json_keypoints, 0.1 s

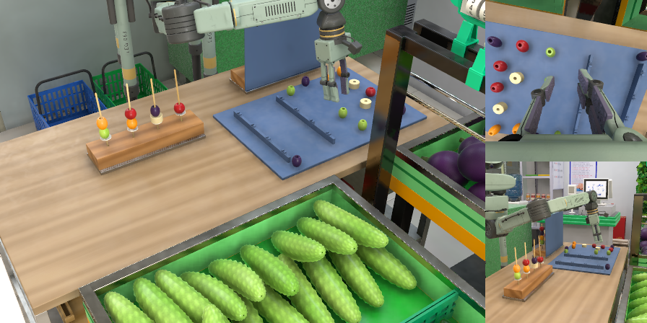R 685 359 119, 22 10 -97, 44 -90 1, 42. Base. Camera 1928 -240 934, -76 21 -61, 27 96 -1
{"arm": {"points": [658.4, 347.4, 235.8, 671.6, 387.1, 119.1, 698.7, 331.8, 119.7]}, "base": [0.0, 0.0, 0.000]}

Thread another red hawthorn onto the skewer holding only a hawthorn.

{"arm": {"points": [664.7, 411.9, 214.6, 681.2, 454.3, 99.3, 708.8, 399.2, 99.5]}, "base": [-0.1, 0.0, 0.000]}
